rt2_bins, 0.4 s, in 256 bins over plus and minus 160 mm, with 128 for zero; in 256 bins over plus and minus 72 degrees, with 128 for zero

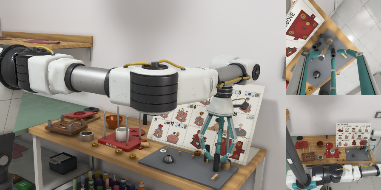R 384 -641 61, 0 0 -100, -98 -18 0, 28, tips 0 -20 200, 18 10 199, -18 10 199. Base. Camera -531 -906 471, 83 50 -22, 52 -85 2

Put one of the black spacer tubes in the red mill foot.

0 128 128 128 128 128 128 229 128 132 128 124 126 128 131 126 128 128 128 128
